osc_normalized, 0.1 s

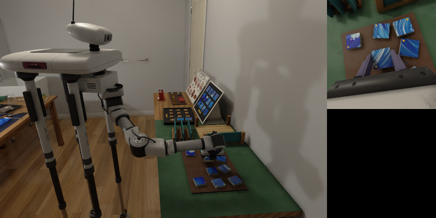R 803 -28 45, -15 59 -79, 97 25 0, 49. Base. Camera 781 -1004 725, -21 90 -38, 97 22 -2

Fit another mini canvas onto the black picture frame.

[-0.048, 0.077, 0.136, 0.014, -0.001, -0.088, 0.29, 0.000, 0.000, 0.000]
